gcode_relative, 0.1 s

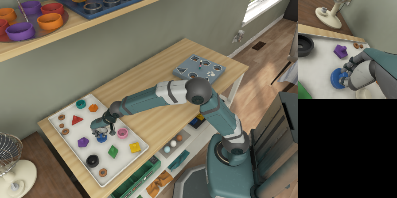R 696 42 36, 0 0 -100, 100 4 0, 8, tips 15 35 124, 24 59 126, 6 57 125. Base. Camera 315 545 898, 17 -67 -72, -97 -22 -2

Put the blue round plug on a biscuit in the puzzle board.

G91 G1 X0.0 Y0.0 Z4.0 A0.0 B0.0 C0.0 S0.0
